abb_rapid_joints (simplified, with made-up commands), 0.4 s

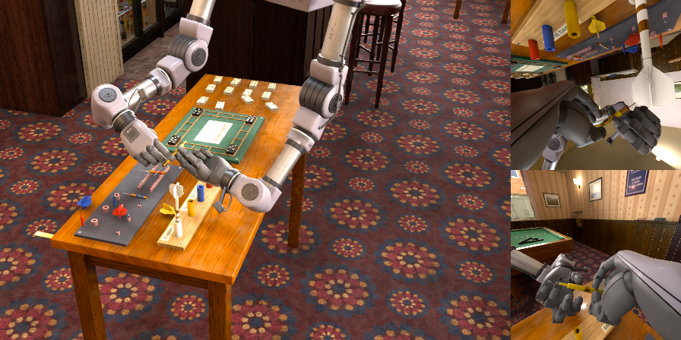R joints 21 -2 57 -124 89 123, 437 -1 191, -50 40 -77, 47 87 15, 0, tips 15 38 108, 21 53 110, 5 46 62, -12 44 55, -28 41 50. L joints 5 -3 42 -79 89 -104, 405 -1 205, 40 -63 67, 30 78 56, 16, tips 15 -31 125, 22 -62 125, 5 -62 125, -11 -40 66, -27 -38 59. Torso joints 657. Base. Camera 1217 1006 940, -63 -58 -52, -69 73 2
T_ROB_R: MoveAbsJ [20.7,-1.6,57.1,-123.7,89.5,122.8], v10, fine, tool0;
T_ROB_R: g_MoveTo 0.0;
T_ROB_R: Set_thumb [15.0,37.7,107.8];
T_ROB_R: Set_index [21.4,53.4,109.8];
T_ROB_R: Set_middle [5.0,45.5,62.0];
T_ROB_R: Set_ring [-11.9,43.7,55.1];
T_ROB_R: Set_little [-27.9,40.7,50.0];
T_ROB_L: MoveAbsJ [4.7,-3.4,42.1,-78.5,89.4,-103.9], v10, fine, tool0;
T_ROB_L: g_MoveTo 15.9;
T_ROB_L: Set_thumb [15.4,-31.3,124.7];
T_ROB_L: Set_index [21.8,-62.2,124.9];
T_ROB_L: Set_middle [5.0,-62.2,125.2];
T_ROB_L: Set_ring [-11.3,-39.8,65.7];
T_ROB_L: Set_little [-27.1,-37.9,59.2];
Set_torso [656.7];
Set_base [0.0,0.0,0.0];

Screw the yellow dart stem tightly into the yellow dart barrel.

T_ROB_R: MoveAbsJ [20.6,-1.6,57.2,-123.7,89.4,122.9], v10, fine, tool0;
T_ROB_R: Set_thumb [18.1,47.1,102.8];
T_ROB_R: Set_index [20.4,44.3,104.8];
T_ROB_R: Set_middle [5.0,45.2,62.3];
T_ROB_R: Set_ring [-11.8,43.8,54.9];
T_ROB_R: Set_little [-27.9,40.7,50.9];
T_ROB_L: MoveAbsJ [2.4,-3.6,46.5,-78.5,87.1,-99.7], v50, fine, tool0;
T_ROB_L: g_MoveTo 16.0;
T_ROB_L: Set_thumb [15.5,-31.3,124.8];
T_ROB_L: Set_index [21.5,-62.1,124.8];
T_ROB_L: Set_middle [5.0,-62.4,125.3];
T_ROB_L: Set_ring [-11.4,-39.8,65.8];
T_ROB_L: Set_little [-27.4,-37.8,59.3];
Set_base [0.0,0.1,0.0];
